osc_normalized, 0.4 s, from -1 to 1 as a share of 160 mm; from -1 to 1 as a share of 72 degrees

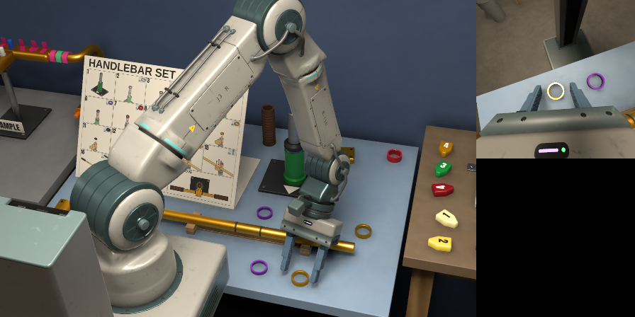R 304 -224 809, -51 12 -85, 24 97 -1, 56. Base. Camera -603 -460 1860, 73 28 -63, 31 -95 -6

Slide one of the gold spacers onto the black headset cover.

[0.000, -0.001, -0.075, 0.000, 0.000, 0.000, -0.03, 0.000, 0.000, 0.000]
